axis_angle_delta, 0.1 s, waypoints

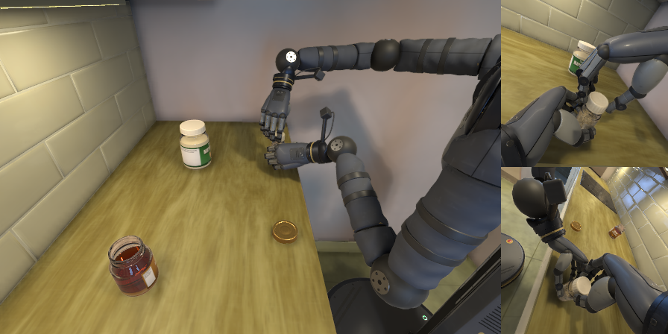R 529 122 103, 1 -1 -100, -43 90 -1, 33, tips 15 22 125, 22 70 125, 4 70 126, -13 63 122, -27 65 109. L 528 121 45, 74 -43 -52, -50 -87 0, 35, tips 16 -21 124, 21 -71 126, 4 -72 126, -12 -68 121, -28 -67 109. Camera 113 664 450, 58 -58 -57, -70 -71 1

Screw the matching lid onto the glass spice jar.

right position: 0.1 0.0 -0.2; rotation: 0.01 0.00 -1.00 37.9; gripper: 1.8; thumb: 0.0 0.4 -0.1; index: -0.1 -0.4 -0.1; middle: 0.0 -0.2 0.0; ring: 0.0 0.1 0.0; little: -0.1 0.1 0.0
left position: 0.0 -0.1 -0.1; rotation: -0.27 0.94 0.20 0.1; gripper: 2.1; thumb: 0.1 -1.9 -0.4; index: -0.1 1.1 -0.2; middle: 0.0 0.8 -0.2; ring: 0.0 0.2 0.0; little: 0.0 0.1 0.0
